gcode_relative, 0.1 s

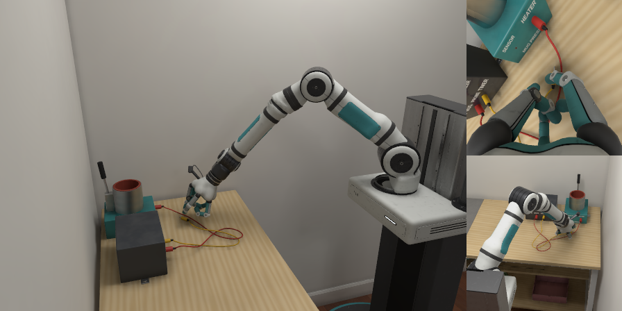R 712 -310 53, 63 -13 -77, -74 22 -64, 39, tips 0 28 100, 15 -5 147, 16 22 108, -16 21 108, -15 -5 146. Base. Camera 906 969 773, -26 -89 -37, -96 28 -1

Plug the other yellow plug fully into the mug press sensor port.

G91 G1 X-0.9 Y0.4 Z-1.4 A-0.4 B0.4 C-3.3 S38.5
